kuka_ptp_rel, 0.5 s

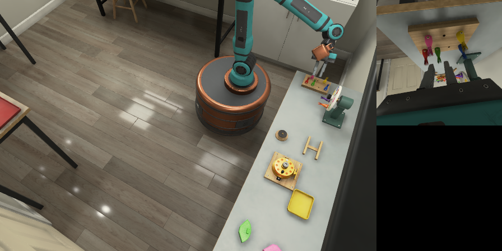R joints 1 -13 127 -47 68 103, 505 -159 886, 7 -68 -73, 99 10 0, 24. Base. Camera 330 -1342 1952, -26 46 -85, 89 45 -3

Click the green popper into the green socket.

PTP_REL {A1 0.61, A2 0.46, A3 0.62, A4 -0.42, A5 -1.13, A6 0.44}
